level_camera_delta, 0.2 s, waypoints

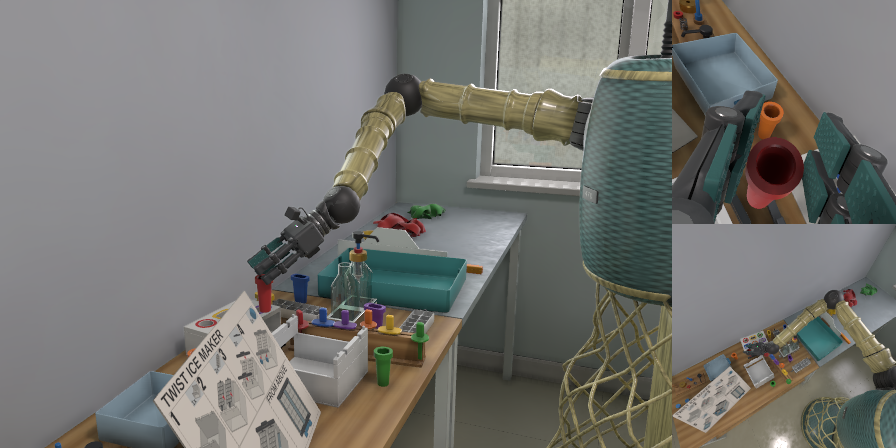R -171 491 1403, -77 54 -33, -39 0 92, 40. Camera 1545, 0 27 96, 100 1 0

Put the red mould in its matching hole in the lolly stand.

R456505528501507500495
